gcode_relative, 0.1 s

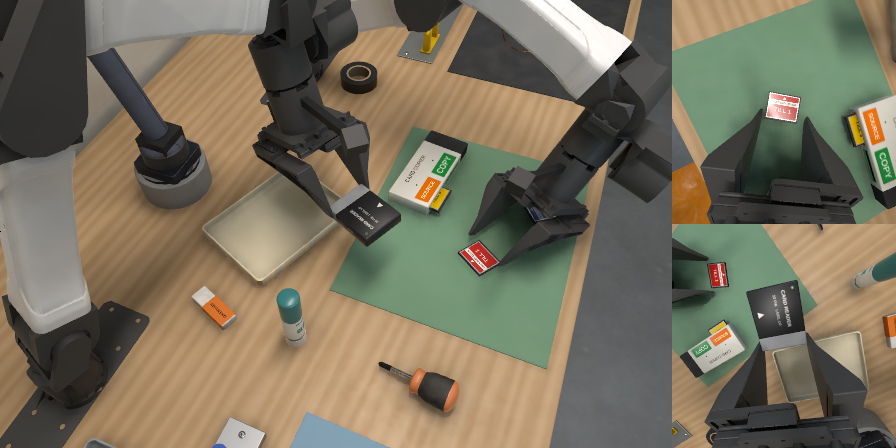R 273 -6 900, 32 -13 -94, -45 -89 -3, 54. L 448 52 820, -31 -44 -84, -82 57 1, 54. Camera 453 -402 1417, -27 54 -80, 92 40 -3

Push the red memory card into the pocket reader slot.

T1 G91 G1 X0.0 Y0.0 Z0.0 A0.0 B0.0 C0.0 S43.9
T2 G91 G1 X1.4 Y-0.4 Z-1.0 A-0.1 B-0.4 C0.1 S54.0
